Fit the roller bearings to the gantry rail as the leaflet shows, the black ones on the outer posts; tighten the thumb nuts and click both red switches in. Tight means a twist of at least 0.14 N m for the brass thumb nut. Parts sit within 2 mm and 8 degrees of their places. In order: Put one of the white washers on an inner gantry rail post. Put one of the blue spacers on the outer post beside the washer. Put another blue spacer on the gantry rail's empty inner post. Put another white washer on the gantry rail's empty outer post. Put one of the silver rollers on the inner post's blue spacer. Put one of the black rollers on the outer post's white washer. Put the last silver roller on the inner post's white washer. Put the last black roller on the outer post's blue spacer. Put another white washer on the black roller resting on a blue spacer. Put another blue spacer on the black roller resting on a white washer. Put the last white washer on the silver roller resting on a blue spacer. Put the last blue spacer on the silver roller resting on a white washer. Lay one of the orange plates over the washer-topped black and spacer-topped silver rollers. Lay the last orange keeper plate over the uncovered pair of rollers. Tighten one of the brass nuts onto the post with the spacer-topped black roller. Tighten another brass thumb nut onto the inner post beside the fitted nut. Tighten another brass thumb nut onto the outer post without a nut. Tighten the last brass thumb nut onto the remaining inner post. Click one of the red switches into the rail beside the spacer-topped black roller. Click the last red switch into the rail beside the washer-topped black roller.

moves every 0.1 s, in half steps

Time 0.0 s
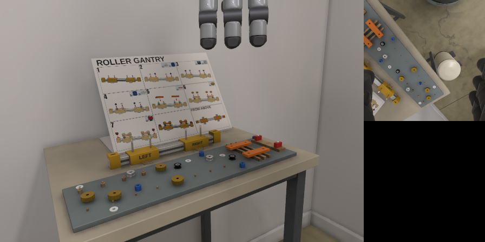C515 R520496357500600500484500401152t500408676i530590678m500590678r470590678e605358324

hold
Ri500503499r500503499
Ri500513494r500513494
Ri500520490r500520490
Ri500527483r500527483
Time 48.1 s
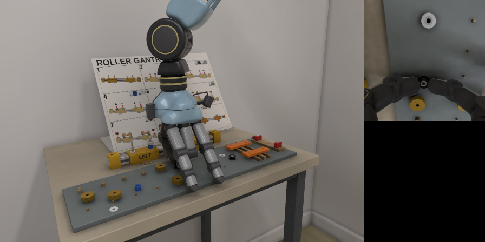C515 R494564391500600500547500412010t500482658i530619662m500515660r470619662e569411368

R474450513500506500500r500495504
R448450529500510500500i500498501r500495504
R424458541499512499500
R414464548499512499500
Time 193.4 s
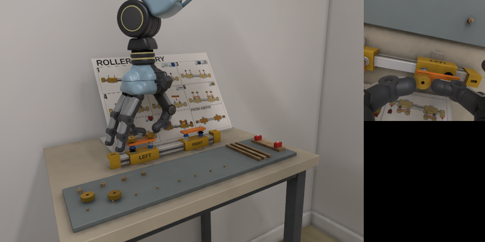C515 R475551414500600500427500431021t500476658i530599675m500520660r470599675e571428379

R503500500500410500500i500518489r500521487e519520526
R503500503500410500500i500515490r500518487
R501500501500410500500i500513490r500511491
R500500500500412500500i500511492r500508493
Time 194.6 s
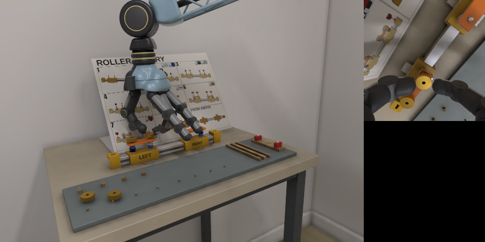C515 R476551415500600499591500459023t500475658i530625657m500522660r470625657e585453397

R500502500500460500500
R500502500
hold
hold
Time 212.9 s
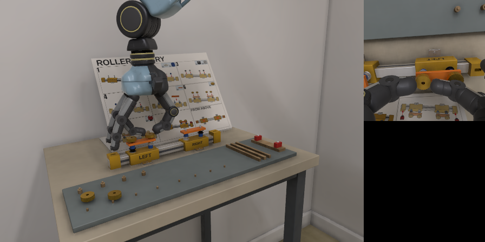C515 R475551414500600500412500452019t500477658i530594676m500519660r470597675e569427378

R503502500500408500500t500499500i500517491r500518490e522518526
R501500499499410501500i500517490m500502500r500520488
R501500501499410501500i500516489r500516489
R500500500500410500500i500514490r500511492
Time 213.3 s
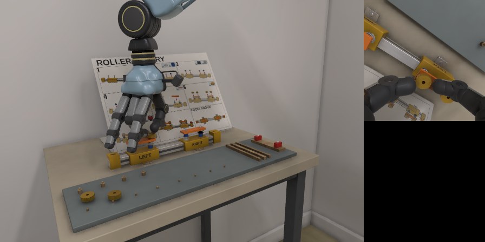C515 R475551414499600500461499408022t500476658i530613666m500521660r470617663e573431383

R501502501500410500500i500511492r500507494
R501498501500412500500i500506495e516520520
R501498501500412500500r500502498
R501500501500412500500r500504497e522530526
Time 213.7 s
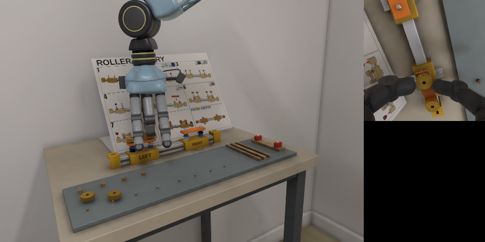C515 R476551414500600500526500403022t500476658i530623659m500522660r470622660e576435387

R497502500499410501500i500503497e530550538
R501502501499410501500r500502498e537572548
R501502501499412501500e538586546
R500502500500412500500e537594539
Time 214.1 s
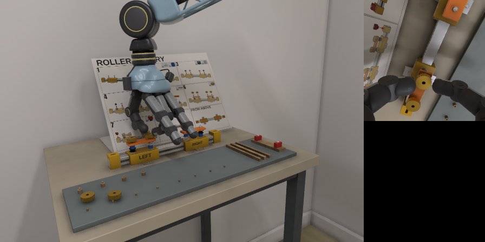C515 R476551415500600499580499440022t500476658i530622659m500522660r470625657e583449396

R500502500500428500500e525578526
R499502501501462501500
hold
hold
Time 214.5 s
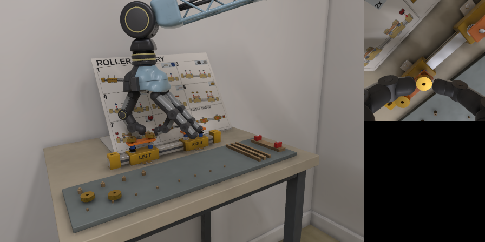C515 R476551415500600500595500470022t500476658i530622659m500522660r470625657e587458399

hold
R499500499500504500500t500504500i500502498m500497500
R500498497500506500500t500506500m500495500e501506501
R501498499500508500500m500495500
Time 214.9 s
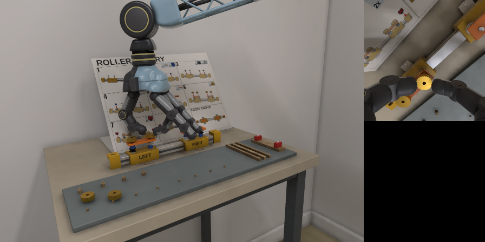C515 R475551415500600500595500468017t500478658i530622660m500519660r470625657e587459399

R501500501500514500500t500501500m500495500
R500502500499526499500t500506496i500501499m500490495r500497503
R501502499499538499500t500512492i500498501m500480488r500493506
R500502497500560500500t500518488i500495504m500472481r500493506e489458488
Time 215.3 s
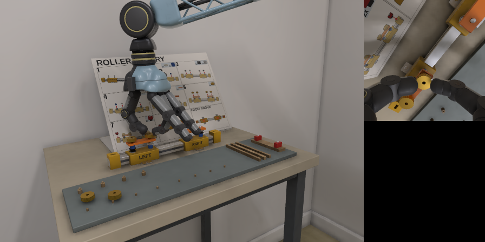C515 R476551415500600499587499451017t500479659i530619662m500519661r470622659e586458399

R500500497500580500500i500493505r500492506e474420472
R500500497501590499500t500519488i500495504m500471481r500492506e463406458
R500500497501592499500i500497502r500492506e454408448
R499500499501590499500i500499500r500492505e456426448
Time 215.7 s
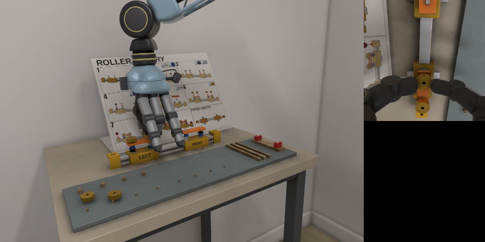C515 R476551414500600500542500409016t500479659i530609670m500518661r470612667e580440391

R499500499500588500500r500492505
R499500499500588500500r500492505
R499500499500590500500i500504497r500492504
R499500499500590497500
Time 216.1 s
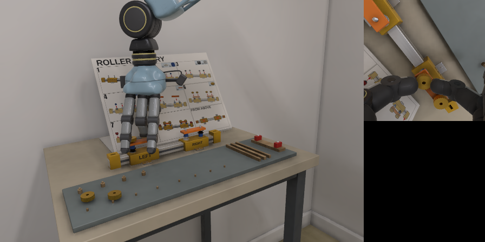C515 R475551414499600500478500402016t500479659i530603674m500518661r470602673e575432385

R500500497500592497500
R499500499500592500500r500495502
R499500499500592500500
R499500499500592500500e481488480
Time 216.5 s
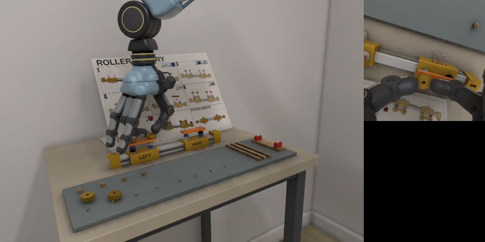C515 R475551414500600500423500437016t500479659i530602674m500518661r470596676e571429380

R499500499500586500500
R499500499500552500500
R499500499500520500500
R499500499500504500500
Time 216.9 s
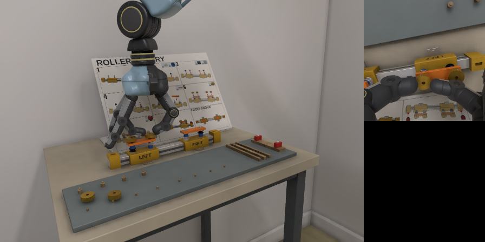C515 R475551414500600500404500472016t500478659i530602674m500518661r470595676e569427377

hold
R499500499500504500500
R499500499500518500500
R499500499500528500500
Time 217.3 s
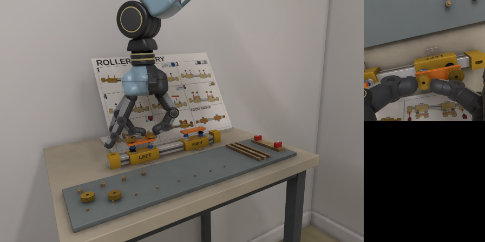C515 R475551414500600500403500474016t500478659i530602674m500518661r470595676e568427377

R499500499500522500500
hold
hold
Rt500514492i500504498m500479488
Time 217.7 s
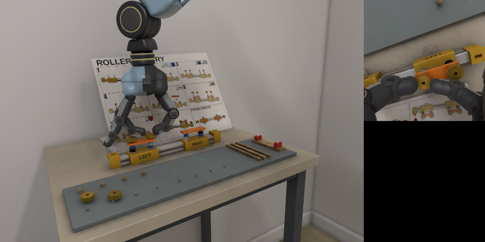C515 R475551414500600500401500486016t500478659i530602674m500518661r470595676e568426376

Rt500504498i500501499m500493497
Rt500499500i500499500m500500501
Rm500501500
Rt500499500i500500501m500502500
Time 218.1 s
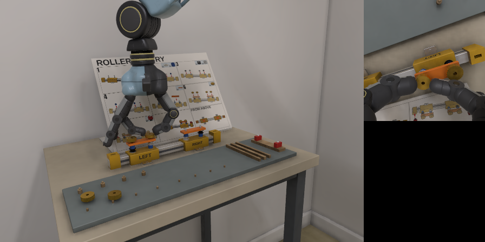C515 R475551414500600500401500486017t500477660i530602674m500518661r470595676e568426376

Rt500498500i500501500
Rt500497500i500505498m500504500r500505497
Rt500497499i500505497r500508496
Rt500499499i500510493r500515492
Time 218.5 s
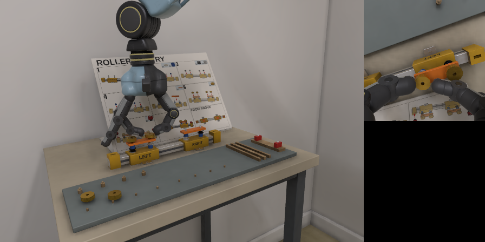C515 R475551414500600500401500486023t500475659i530606672m500521661r470599674e568426376

Ri500515489m500501499r500516491
R501496499500496500500t500501499i500513490m500500499r500515490
R499480490500482500500i500507495r500513490
R497468476500466500500i500507494r500510492e513482502
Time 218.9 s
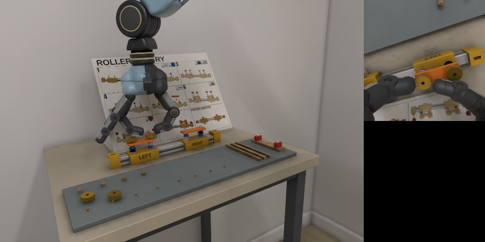C515 R475551413500600500401500483023t500475658i530618663m500522660r470616664e568425376

R492478453500448500500i500506495
R489500439500438500500r500503497
R487510433499434499500i500502498
R488510432499432499500r500501499
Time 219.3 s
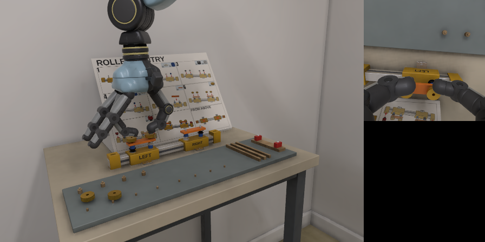C515 R473548402500600500419500442023t500475658i530624658m500522660r470624657e569423375

R489510430500432500500i500501499
R488510432500434500500i500503497
R488510432499434501500e497506503
R488510432499434501500e497508503
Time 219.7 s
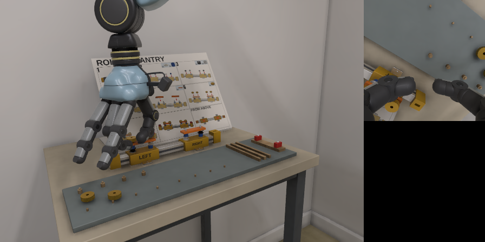C515 R470550387500600500457500410023t500475658i530622659m500522660r470625657e568423374

R489510433499434501500e494510500
R489510430500432500500e489512497
R488510432500432500500
R488510432499434499500
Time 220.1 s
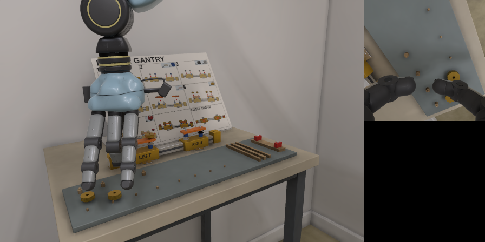C515 R467552373500600500506500400023t500475658i530622659m500522660r470625657e566425374

R489514433499434499500
R489518439499438501500
R493522457499456501500
R497522476500476500500
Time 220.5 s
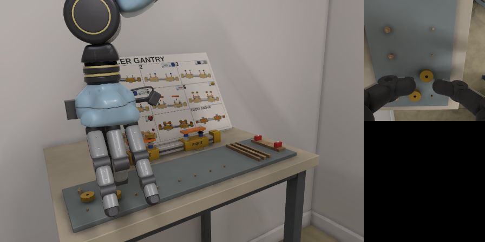C515 R465556361500600500547500412023t500475658i530622659m500522660r470625657e563428372

R499516490500490500500
hold
hold
hold
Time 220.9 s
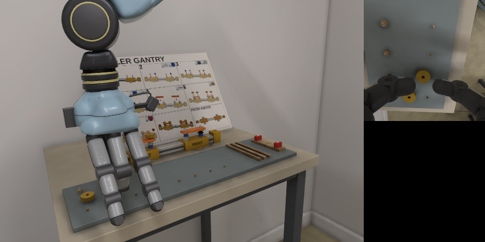C515 R465558360500600500551500414023t500475658i530622659m500522660r470625657e562430372

R499512499
R500522500
R500524500e497520506
R499518501
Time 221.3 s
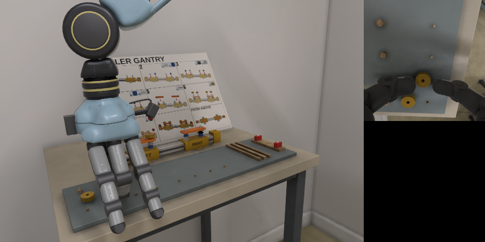C515 R465561359500600500551500414023t500475658i530622659m500522660r470624657e561432372

hold
R500504500
hold
hold
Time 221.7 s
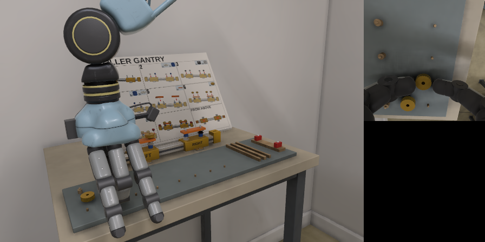C515 R465563360500600500551500414023t500475658i530622659m500522660r470624657e561433373

Rt500502500i500502498m500498500
Rt500505500m500495500
hold
Rt500504500i500503497m500495500
Rt500500499m500498499
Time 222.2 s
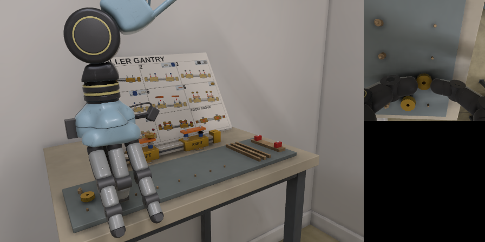C515 R465563360500600500551500414017t500478659i530621660m500519661r470624657e561433373

Rt500502498i500501499m500495497r500497503
Rt500504497i500497502m500493496r500494505
Ri500494505m500493496r500493506
R501496501t500505497i500493505m500492496r500492506
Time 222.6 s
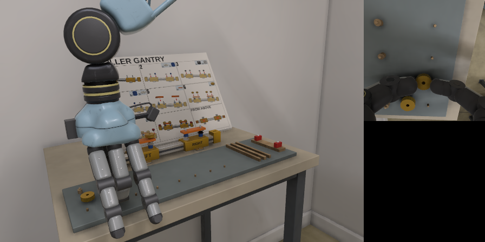C515 R465563360500600500551500414017t500478658i530615665m500518660r470619661e561433373

R504476507500498500500i500495503r500492506
R511454520500494500500i500496503r500492506
R528452550500488500500i500493504r500492505
R547468579500482500500r500492505
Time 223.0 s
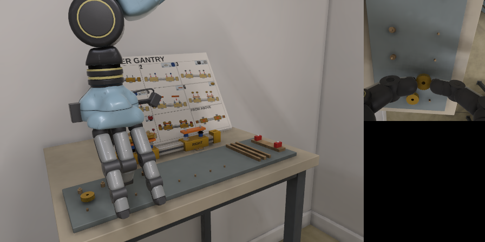C515 R468556364500600500555500416017t500478658i530609670m500518660r470610668e566428375

R558480597499478501500i500496502r500492505e566490556
R559482598499478501500i500495502r500492505e569494556
R559484595499478499500i500495503r500491504e565498549
R556486595499478499500i500494503r500494503e562498543
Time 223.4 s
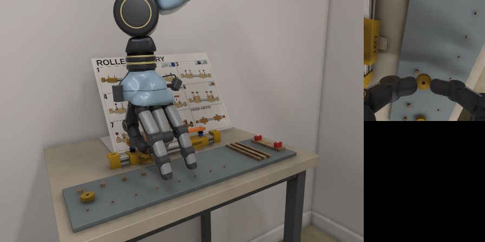C515 R480552385500600500568500426017t500478658i530601674m500518660r470599674e580426386

R556486598500480500500i500495502r500495502e561500542
R559486598500480500500e561500539
R558486597500480500500i500497501m500492497e562504537
R556486595500478500500e560506534
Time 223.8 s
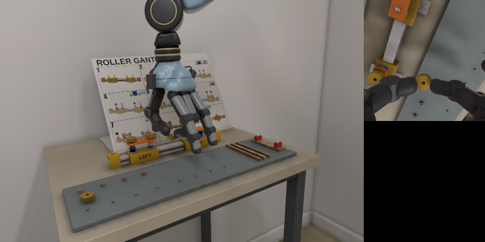C515 R492549405500600499578500438017t500478658i530595676m500518660r470595676e593427394

R558486597500478500500e557508532
R558486597501480499500e556508527
R554484592500480500500
R548488581500482500500
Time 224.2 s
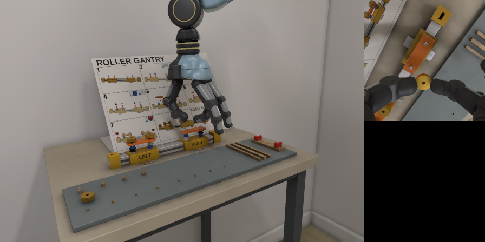C515 R503546423500600500586500449017t500478658i530595676m500518660r470595676e605428401

R536496562500486500500
R523506539501492499500
R511506517
hold
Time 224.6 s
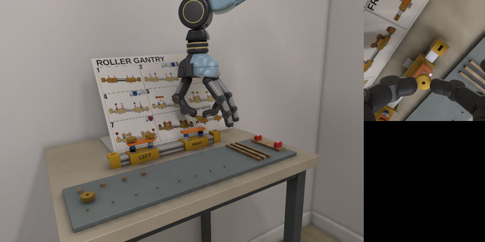C515 R510546435500600499590499457017t500478658i530595676m500518660r470595676e609430403

hold
hold
R500506500
R500512500
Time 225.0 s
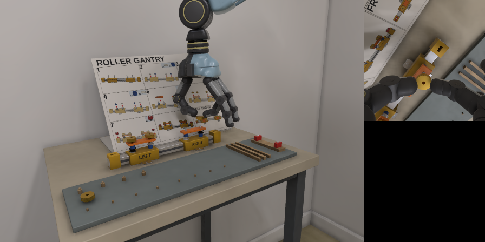C515 R510546435500600500590499457017t500478658i530595676m500518660r470595676e609430403

R500516500
R499514499
R499512499
R499510499
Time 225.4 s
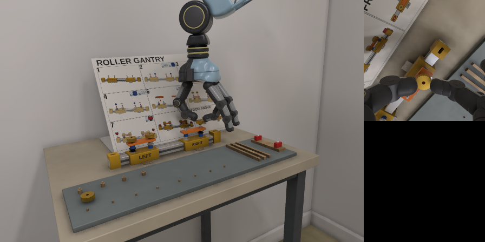C515 R510550435501600500590499457017t500478658i530595676m500518660r470595676e609432403

R500508500
R500506500
hold
Rt500505498m500491495
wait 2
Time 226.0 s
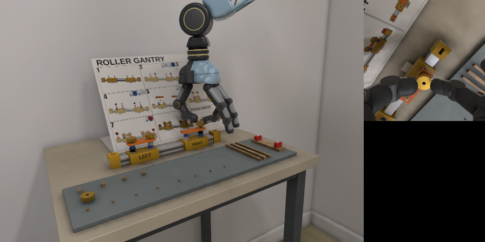C515 R510551435500600500590499457017t500479658i530595676m500519661r470595676e608432403

R499502499500516500500
R499502499500536500500e499498499
R500502497500560500500
R500502497500578500500
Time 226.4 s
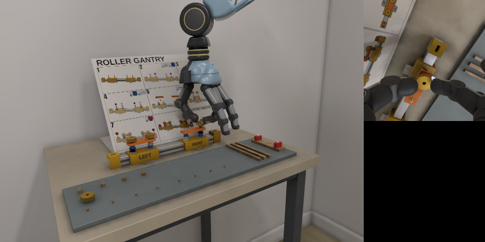C515 R510551435500600500581500442017t500479658i530595676m500519661r470595676e608431403

R500502497500586500500
R499502499500588500500
R499502499501590499500e479480484
R497500497500590497500
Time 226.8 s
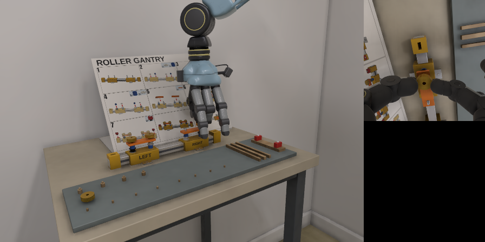C515 R510551434500600500524500403017t500479658i530595676m500519660r470595676e604426399

R497500497499592499500
R496500498500592500500
R496500498500592500500
R496500498500592500500
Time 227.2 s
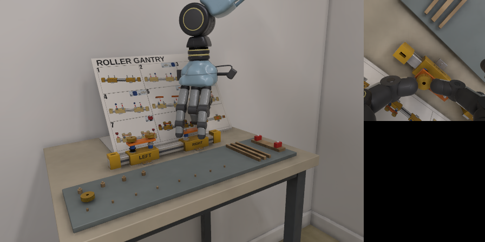C515 R510551434500600500466500406017t500479658i530595676m500519660r470595676e599421395

R496500498500594500500e475482479
R496500498501594499500
R496500501500596500500
R496500501500596500500
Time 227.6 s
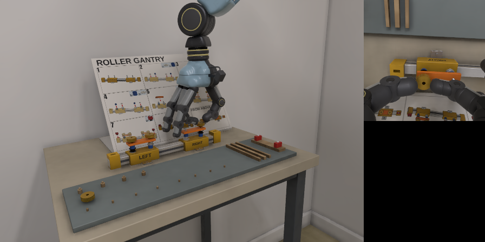C515 R510551434500600500409500458017t500478658i530595676m500518660r470595676e593417389

R497500503500590500500
R499500501500556500500
R499500501500520500500
R499500501
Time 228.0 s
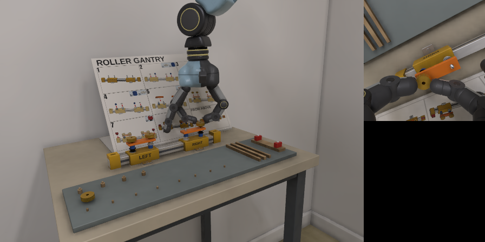C515 R510551434500600500400500499017t500478658i530595676m500518660r470595676e589415386

hold
Rt500504499m500493497
R499500501501494501500t500501500m500498499
R499502501501482501500t500499500m500501500e510506510
R500502500500452500500
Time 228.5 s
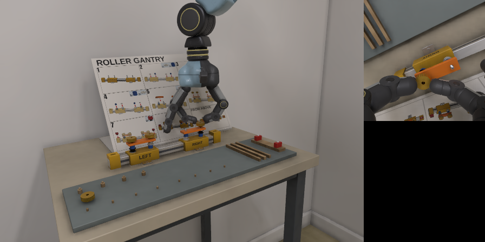C515 R510551434500600500400500496017t500478658i530595676m500518660r470595676e590415386

R501502499500422500500t500499499m500502500
R501500499500406500500t500499500m500502500
R501500499500404500500t500498500i500505497m500503500r500505497
R500500500500406500500t500499500i500515492r500515492e532524528
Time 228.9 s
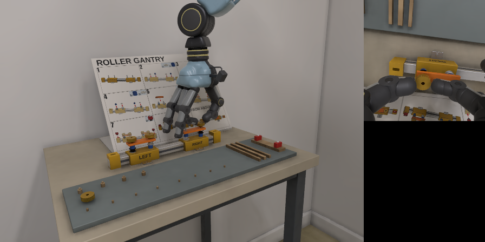C515 R510551434500600500423500436021t500476658i530595676m500520660r470596676e595418391

R501500501499406501500i500517491r500517491
R503500500499408501500i500516490r500515491
R501500501500410500500i500514490r500514490
R500500500500410500500i500512491r500512491
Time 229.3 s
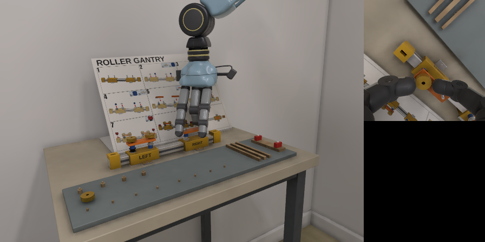C515 R510551434500600500481500402023t500476658i530616664m500522660r470616664e601423396

R500500500500408500500
R501500501500410500500i500504497r500504497e525526521
R500500500499412501500
R501502501499412501500e534540528
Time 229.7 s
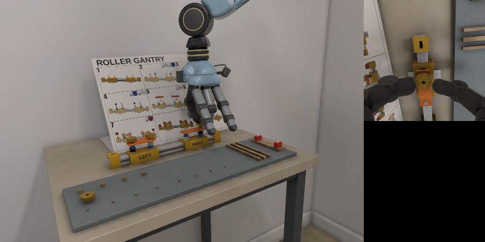C515 R510551434500600500546500411023t500476658i530624658m500522660r470623658e606429401

R500500500499412501500r500502498e547570541
R500502500500412500500i500502498r500502498e558598547
R501502501501430501500e547590538
R500502500501464501500
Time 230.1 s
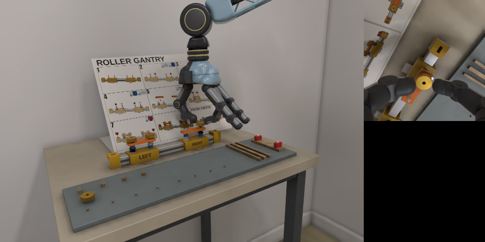C515 R510551435500600500588500453023t500476658i530623659m500522660r470623659e615445409

hold
Rr500503497
R500500500
Rt500503500i500502498m500496500r500502498
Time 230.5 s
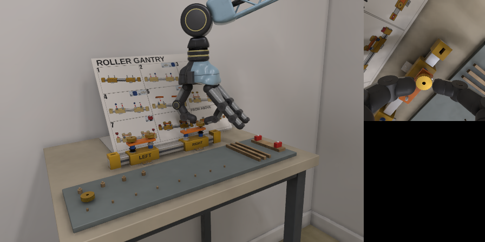C515 R510551435500600500590500457023t500476658i530623659m500522660r470623659e616446409

R500498500500504500500t500505500m500495500
R500500500500510500500t500505500m500495500
R500500500500518500500t500504500m500498500
R500500497500534500500t500500499i500502498m500497498e499496499
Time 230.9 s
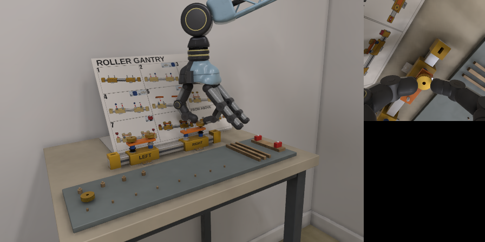C515 R510551435500600500587500451017t500479659i530622659m500519661r470622660e616446409

R500502497499560499500t500502498i500499500m500493496r500500499
R500502497499580499500t500503497i500495504m500491495r500495504e493490496
R499500499500586500500i500493505r500493506
R499500499500586500500i500494504r500494505
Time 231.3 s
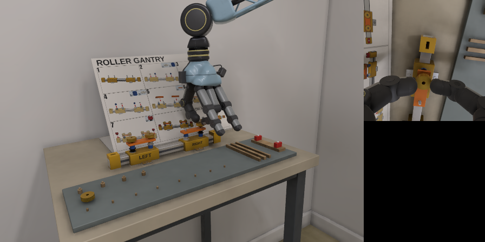C515 R510551434500600500551500414017t500478658i530613666m500518660r470615666e615443408

R499500499501586499500i500496503r500495503e489478491
R499500499501586499500r500496503e477458481
R499500499500584500500e457432466
R499500499500586500500t500505498i500500499r500501499
